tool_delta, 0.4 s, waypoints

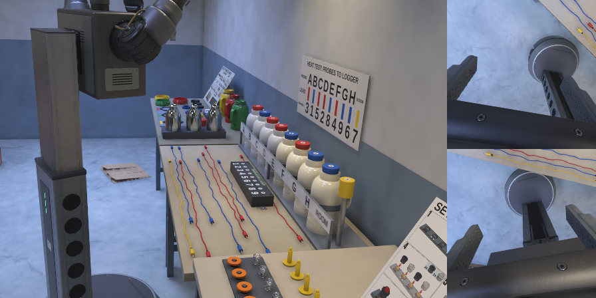R -221 118 1741, 0 100 0, 60 0 -80, 110. L -418 193 2135, 0 100 0, 60 0 -80, 110. Base. Camera 1460, 1 31 95, 100 -5 0

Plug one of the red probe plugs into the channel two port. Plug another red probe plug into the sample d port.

R498502499500500500500 L498502499500500500500 B515498371
